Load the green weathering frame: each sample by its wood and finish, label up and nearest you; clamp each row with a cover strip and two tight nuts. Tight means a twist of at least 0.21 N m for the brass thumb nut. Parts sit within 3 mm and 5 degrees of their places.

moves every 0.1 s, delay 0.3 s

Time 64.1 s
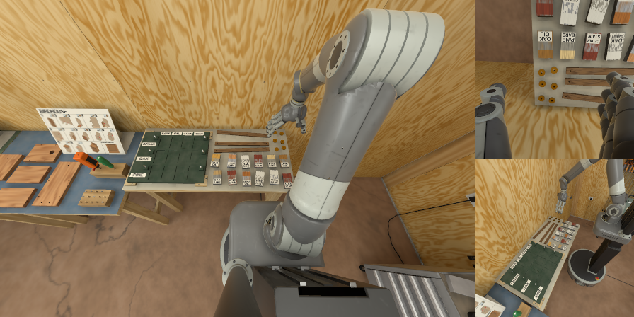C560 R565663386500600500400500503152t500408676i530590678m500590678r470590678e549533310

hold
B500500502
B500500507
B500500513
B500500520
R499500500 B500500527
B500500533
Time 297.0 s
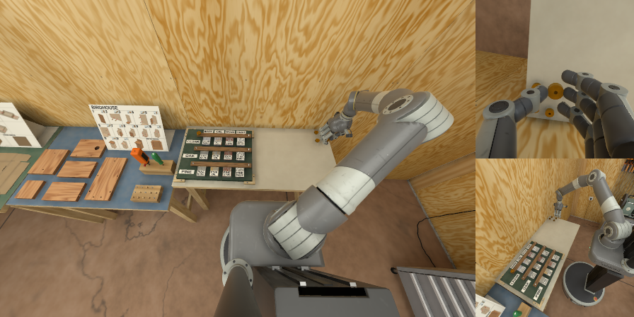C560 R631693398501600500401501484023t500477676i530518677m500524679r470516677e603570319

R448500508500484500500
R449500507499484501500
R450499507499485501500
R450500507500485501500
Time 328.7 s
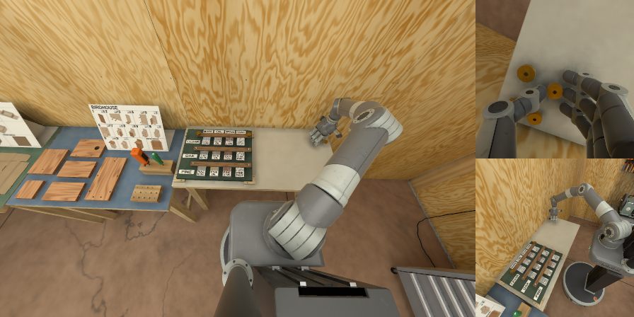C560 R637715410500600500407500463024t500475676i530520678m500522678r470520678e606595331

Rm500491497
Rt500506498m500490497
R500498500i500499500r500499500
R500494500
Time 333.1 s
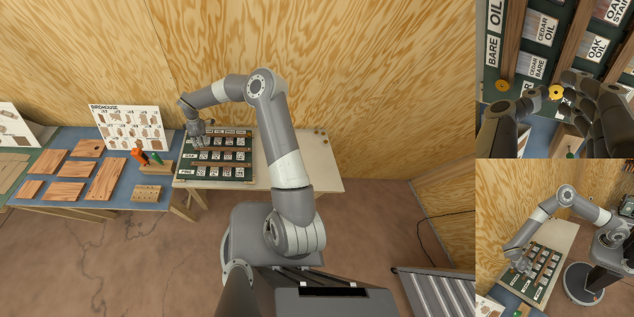C560 R442693392500600500526500404021t500479676i530517676m500523679r470517677e518577349

R499506500501494501500
hold
R501500500500500500500
hold
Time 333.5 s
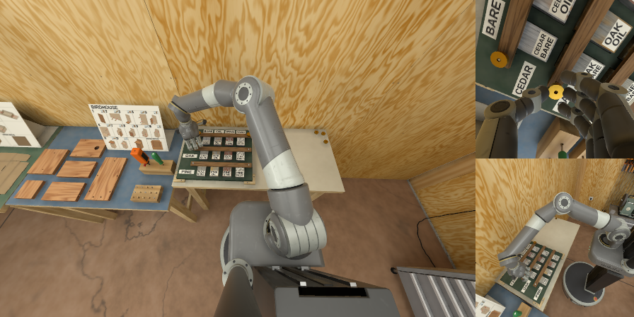C560 R436697392500600500539500408021t500479676i530517676m500523679r470517677e513582349

hold
R499501499
R499503498
R499504498
R499505499
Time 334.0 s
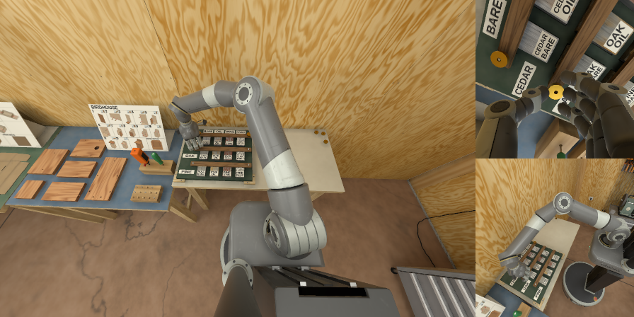C560 R437697392500600500539500408021t500479676i530517676m500523679r470517677e513582350

R500505500
R500505500
R500504500
R500504500
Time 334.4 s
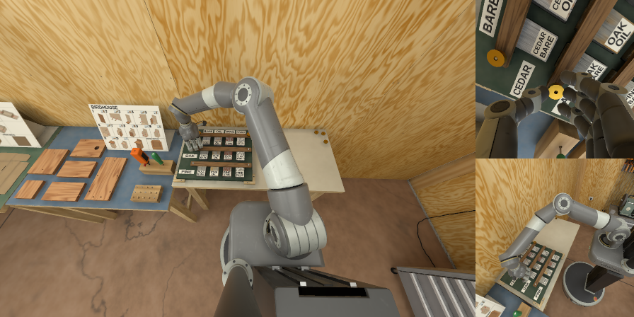C560 R436699391500600500539500408021t500479676i530517676m500523679r470517677e512583350

R500504500
R500504500
hold
hold
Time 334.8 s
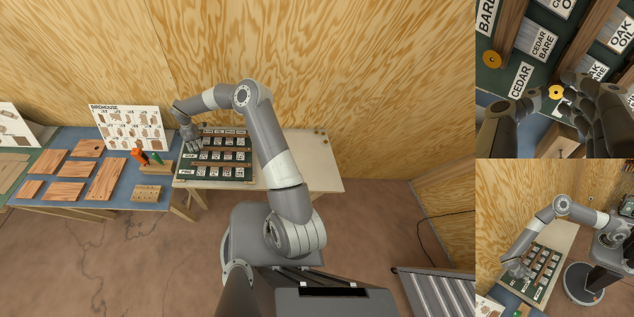C560 R436702391500600500539500408021t500479676i530517676m500523679r470517677e512584350

R501501500500512500500
R501501500500526500500
R501501500500538500500e491492494
R501501500500546500500
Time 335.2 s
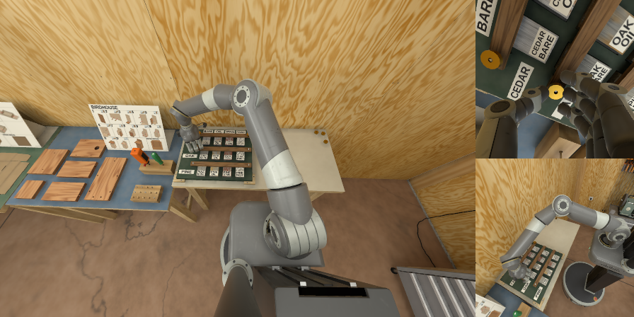C560 R436702391500600500537500407021t500479676i530517676m500523678r470517677e512584350

R501500500500549500500
R501501500500550500500
R501501499500550500500
R501500499500549500500
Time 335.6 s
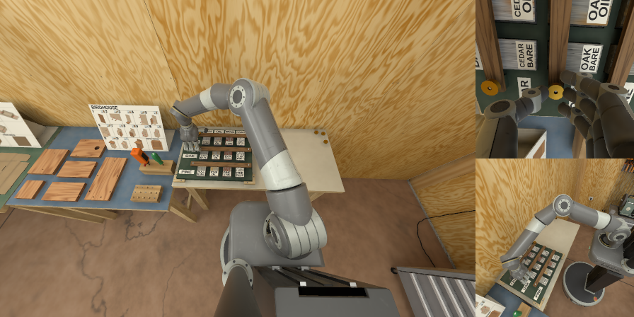C560 R436702391500600500467500405021t500478676i530517676m500523678r470517677e508581348

R500501499500550500500
R500501499500551500500
R500500499500552500500
R500501498499552500500
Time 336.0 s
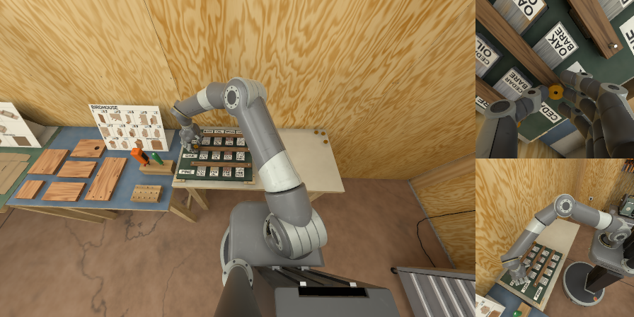C560 R437703391500600500416500446021t500478676i530517676m500523678r470517677e504578345

R499501498500552500500
R499500499500552500500t500508497i500499500r500499500
R499500499500552500500
R499501499500552500500
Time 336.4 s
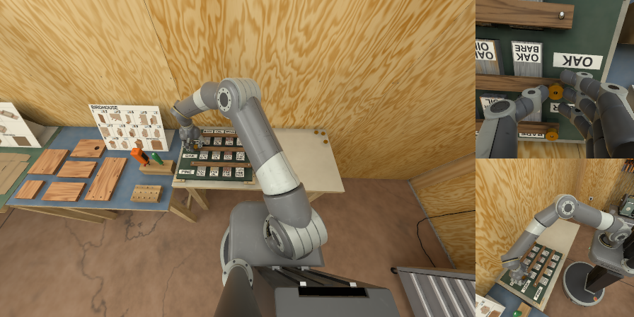C560 R437703391500600500403500523021t500478676i530517676m500523678r470517677e500576341

R499500499500551500500
R498500499500549500500
R498501499500541500500
R498500500500531500500
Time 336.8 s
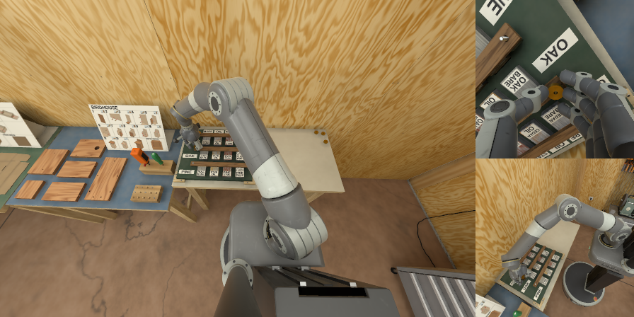C560 R437703391500600500449500586021t500478676i530516676m500523678r470516677e494574337

R499500500500518500500
hold
R499500500501501500500
hold
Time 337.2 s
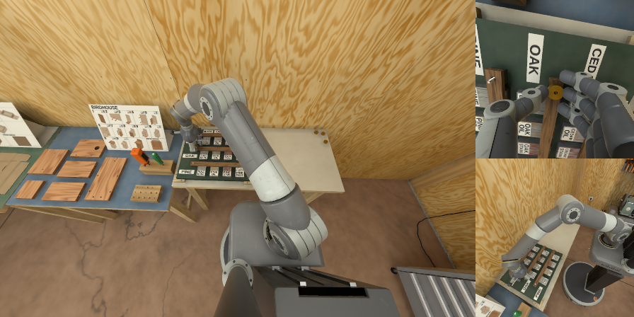C560 R437703391500600500502500600021t500478676i530516676m500523678r470516677e490573334

hold
Rm500490497
Rt500503499m500496499
Rt500499500m500501500
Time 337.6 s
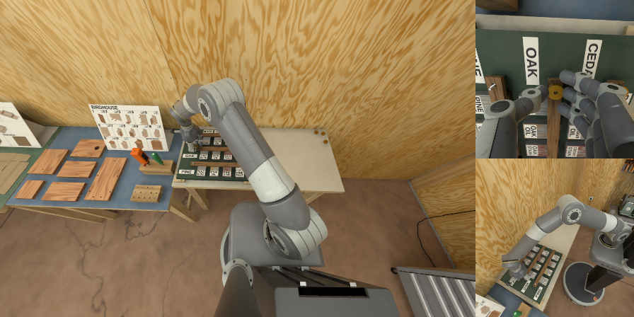C560 R437703391500600500506500600022t500478676i530516676m500523678r470516677e490573334

Rt500498500i500502500m500502500r500502500
Rt500497500i500504500m500503500r500504500
Rt500496500i500505500m500504500r500505500
Rt500493500i500508501m500505500r500508501
Ri500508501m500502500r500507501
Ri500506501r500506501
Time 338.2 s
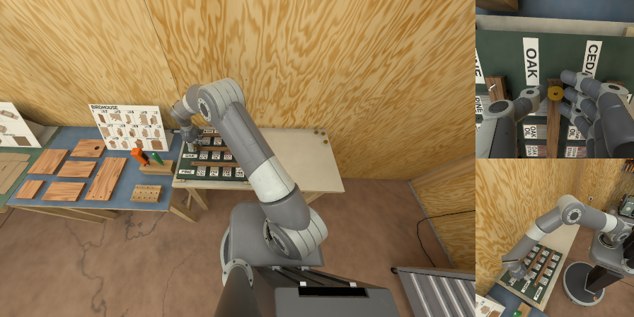C560 R436703391500600500505500600029t500475676i530520676m500527678r470520677e490573334

Ri500504501r500504501
R500500500
R491501505
R478502512
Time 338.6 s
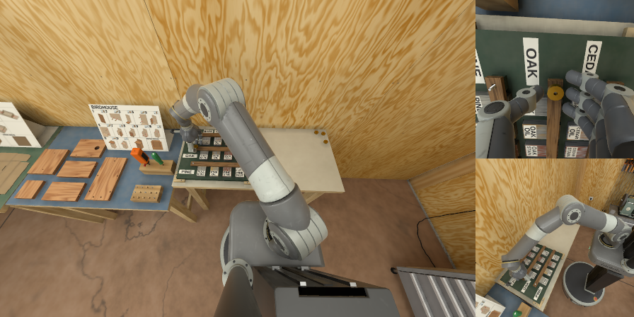C560 R437703391500600500505500600035t500470676i530526677m500528678r470527678e490573334

R471502507
R473501493
R489499483
R509498483
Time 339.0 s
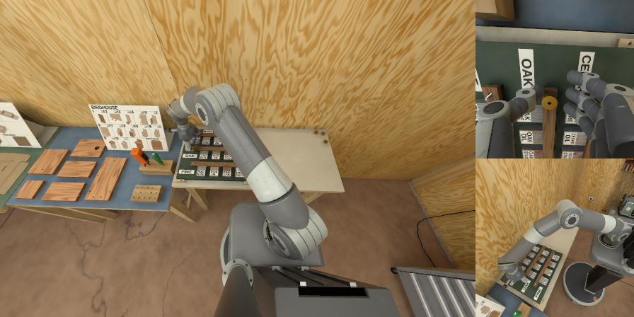C560 R429703393501600500505500600036t500470676i530527678m500528678r470528678e486579334

R524499489500500501500
R533500494e521481504
R536500495r500492498
R537500497m500497499
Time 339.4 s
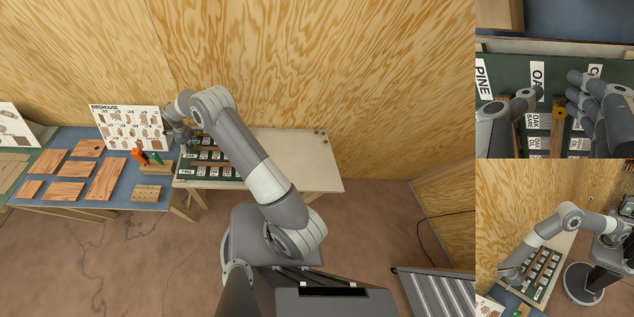C560 R432703387500600501505499600036t500469676i530527678m500528678r470534679e487574332

R534501501m500491498r500499500
R529501508
R512501515m500498500
R490500520i500496499
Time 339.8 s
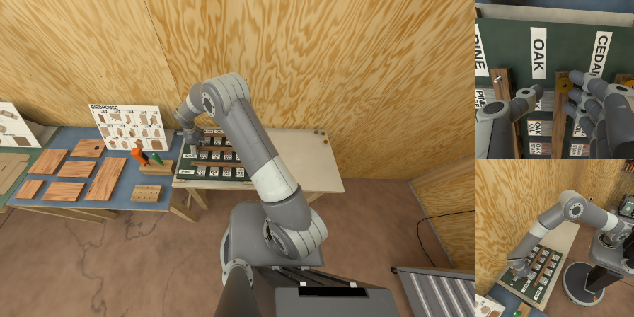C560 R444703388499600501505499600036t500469676i530534679m500529678r470527678e495568334

R475500516i500499500m500501500
R470500508
R470499502
R466499501t500504499
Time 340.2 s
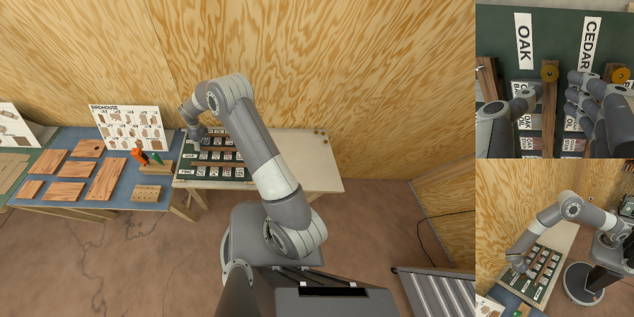C560 R442703394500600500505500600035t500469676i530528678m500527678r470528678e494573336

R468501496t500507498
R473500487
R490498483t500502500
R509499483
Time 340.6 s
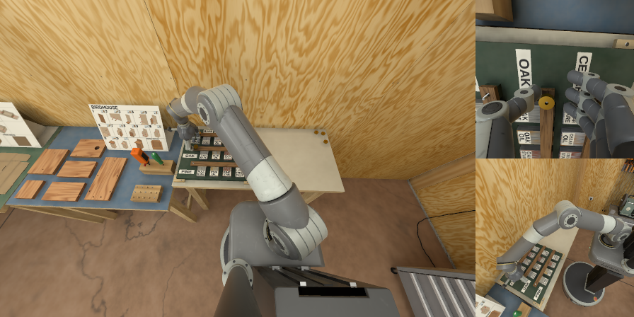C560 R429703394500600500505500600036t500469676i530528678m500528678r470528678e487580335

R525500489t500499501
R533500494
R536501495r500492498
R536500497
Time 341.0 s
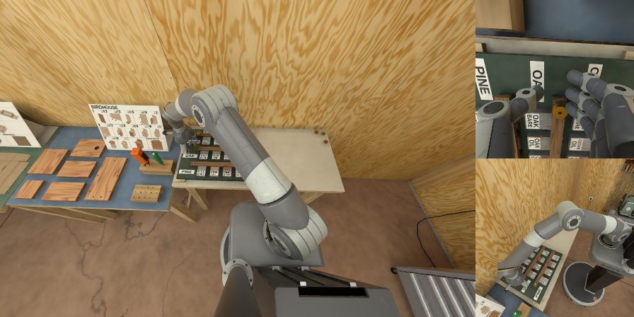C560 R432703387500600501505499600035t500470676i530528678m500528678r470534679e487574332

R534501501m500491498r500499499
R529500509
R512501514i500494499m500498500r500501501
R489500519
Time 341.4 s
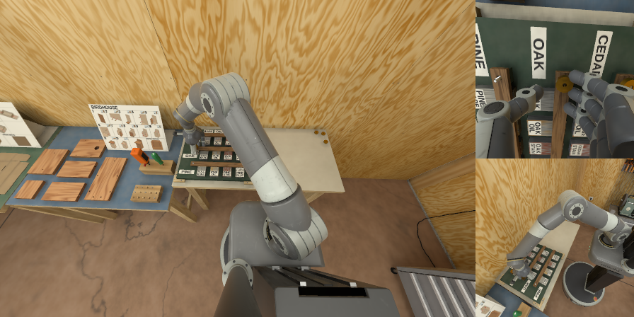C560 R446703388500600501505499600036t500469676i530533679m500528678r470527678e495568333

R475501516m500501501
R470500509m500501500
R469499502
R466498501t500504499
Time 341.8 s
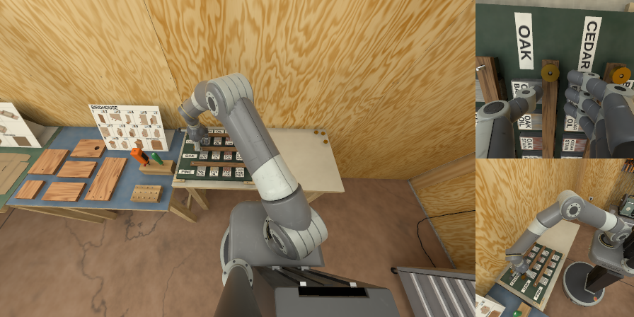C560 R441703394500600500505500600036t500468677i530528678m500528678r470528679e494573336

R468500496t500507498
R473500487
R489499482t500501500
R508499482
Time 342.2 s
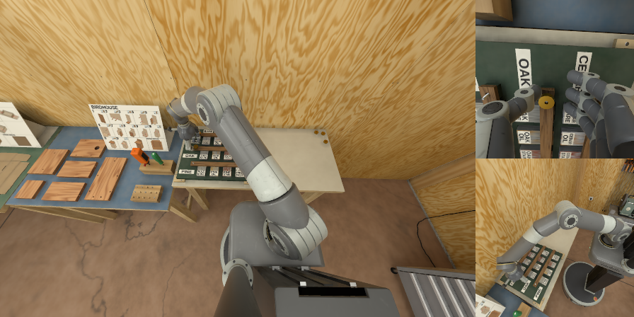C560 R429703394500600500505500600036t500469676i530528678m500528678r470528679e487579335

R524500489
R534500494r500497499
R537501496r500492498e521483505
R536500497
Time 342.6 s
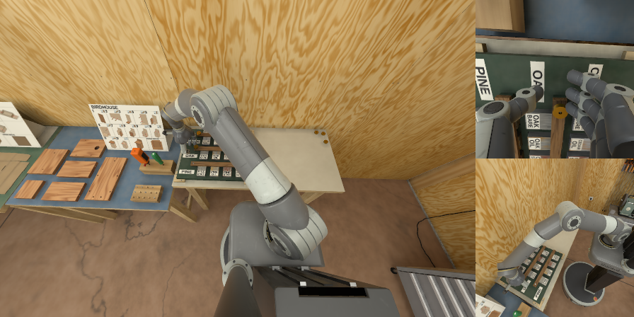C560 R430703388500600501504499600035t500470676i530528678m500528678r470535680e487574332

R533500501m500491499r500499500
R528500508m500494499
R512501515i500493498m500498500
R490500520
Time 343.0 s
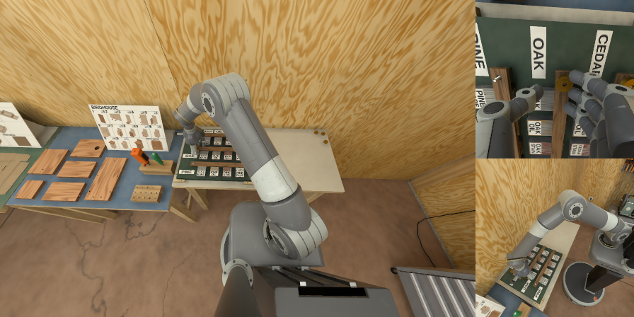C560 R445703388500600501505499600036t500469676i530533679m500529678r470528678e495568334

R485501515i500499500m500501500
R492500506i500501500
hold
R501499500
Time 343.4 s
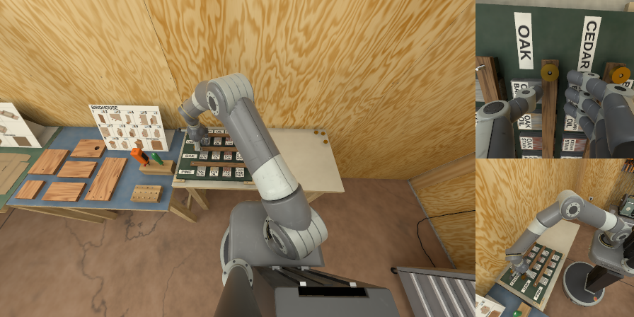C560 R444704394500600500505500600035t500469676i530527678m500528678r470528678e495572336

hold
R490500501
R478500502
R470500501
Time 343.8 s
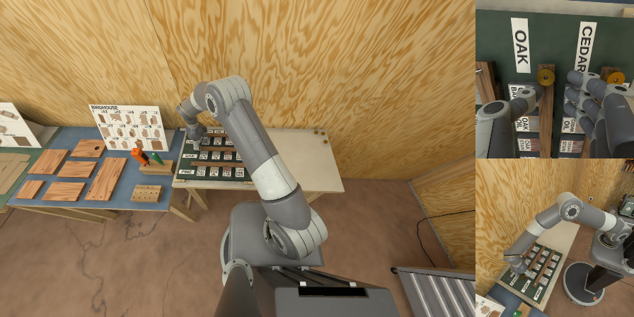C560 R443703394500600500505500600035t500469676i530528678m500528678r470528678e495572336

R465499501t500504499
R468500496t500507498
R474500487
R492499482t500501500
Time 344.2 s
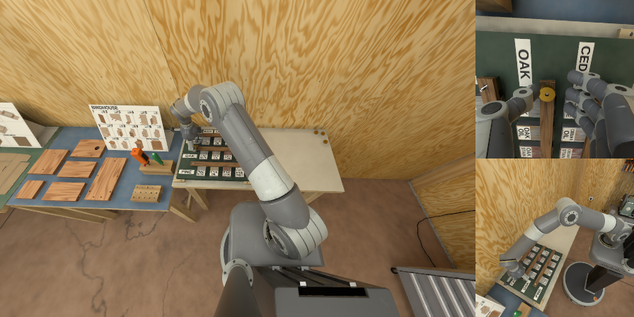C560 R431703394500600500505500600037t500468677i530528678m500528678r470528678e489578336

R514499483
R535500489
R548500493r500496499
R546500500r500494498
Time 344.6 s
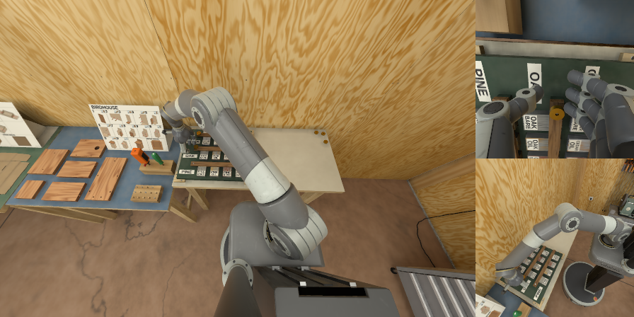C560 R428703389500600501505499600035t500470676i530528678m500528678r470532679e487576333

R540501507m500492498r500498499
R519500515
R493500520i500496500m500499500
R475500516i500498500
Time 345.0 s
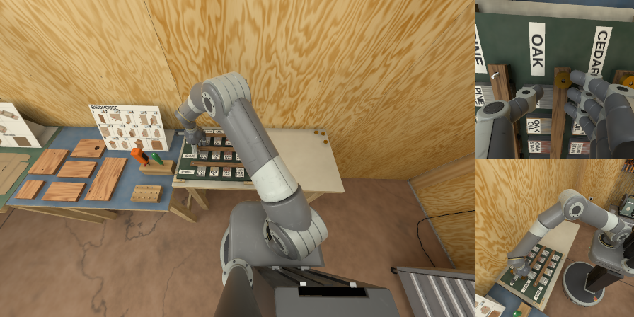C560 R446703389500600501505499600036t500470676i530531678m500529678r470528678e496568334

R469501508i500499500
R469500502
R466498501t500504499
R468500496t500507498
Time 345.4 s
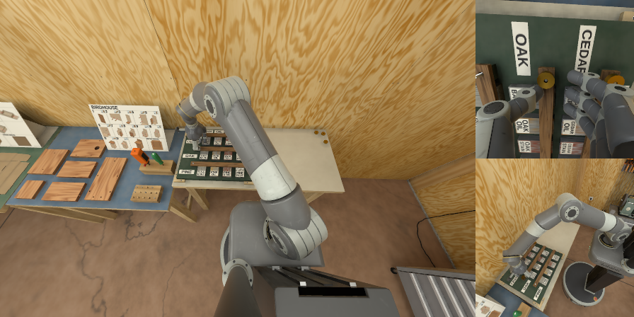C560 R440704394500600499505501600039t500466677i530528678m500528678r470528678e492575336

R473500487t500504499
R489499483
R508499483t500499500
R524500488t500499500e516480500
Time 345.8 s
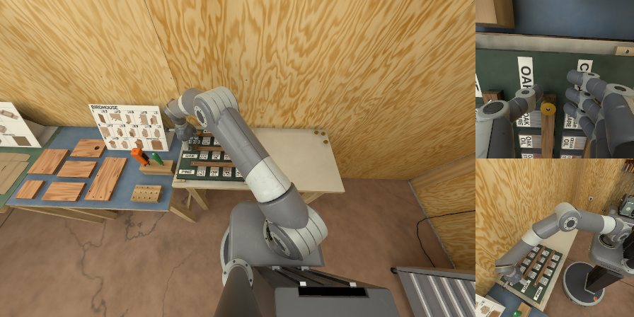C560 R426704392500600500505500600035t500470676i530528678m500528678r470528678e485580334

R533500493
R537500496r500492499
R537500497
R534501501m500491498r500499500
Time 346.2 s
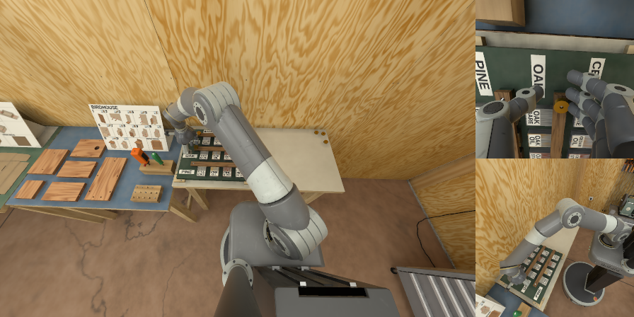C560 R433703387500600501504499600038t500470676i530528678m500531679r470532679e489572333

R528500508
R512501515i500493499m500498500
R489500520m500501500
R475501516i500499500
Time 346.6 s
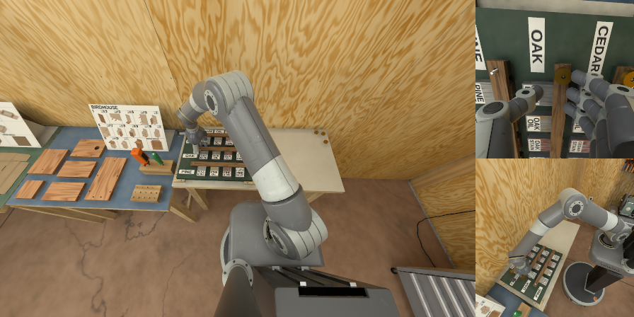C560 R447703389500600500505500600034t500469676i530529678m500527678r470528678e496567334

R470500508m500501500
R470499502i500501500
R466498501t500504499
R468500496t500507499
